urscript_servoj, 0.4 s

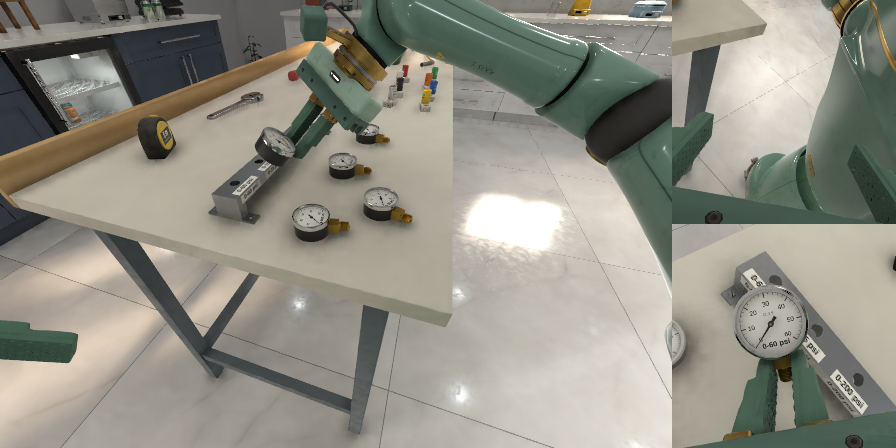R joints 125 50 -80 95 139 -83 139, 640 -158 78, 23 61 -76, 87 22 44, 13. L joints 76 53 -25 133 -75 91 -44, 386 112 77, -30 -84 -46, -95 21 24, 110. Torso joints 80. Camera 277 -38 253, 67 -34 -66, -45 -89 0
servoj([2.1902, 0.8765, -1.3894, 1.6542, 2.4186, -1.4551, 2.4236]) # right
rq_move(224) # right
servoj([1.3280, 0.9248, -0.4375, 2.3134, -1.3075, 1.5880, -0.7667]) # left
rq_move(0) # left
set_torso([0.080])

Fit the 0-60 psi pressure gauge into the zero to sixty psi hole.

servoj([1.9729, 0.9789, -1.2746, 1.7725, 2.4284, -0.9938, 2.4301]) # right
rq_move(255) # right
